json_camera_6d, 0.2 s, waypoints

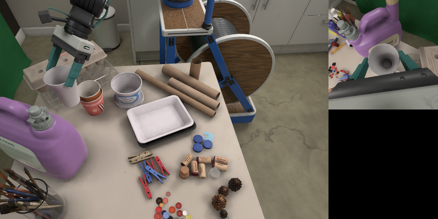R -292 -97 622, -45 86 23, -76 -51 40, 82. Camera 666, 1 -63 -78
{"arm": {"position": [-0.292, -0.097, 0.622], "rotation": [-0.465, -0.010, -0.886, -0.760, -0.509, 0.405], "gripper": 0.082}}

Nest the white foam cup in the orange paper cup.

{"arm": {"position": [-0.278, -0.131, 0.630], "rotation": [-0.465, -0.008, -0.885, -0.760, -0.510, 0.403], "gripper": 0.081}}
